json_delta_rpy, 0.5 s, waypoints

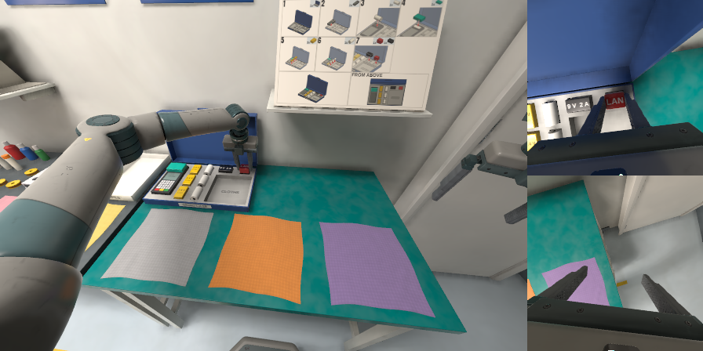R 479 -472 209, 15 -7 -99, -42 -91 0, 128. L 765 160 57, 21 0 -98, 0 -100 0, 43. Base. Head 6 40. Camera 140 7 549, 76 8 -65, 11 -99 0

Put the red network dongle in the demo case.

{"right": {"position": {"x": -0.1, "y": -0.2, "z": 0.0}}, "left": {"position": {"x": -0.3, "y": 0.1, "z": -9.3}, "grip": 0.26}, "base": {"forward": 0.1, "left": 0.1, "turn_left": 0.0}, "head": {"pan": -0.1, "tilt": -0.1}}
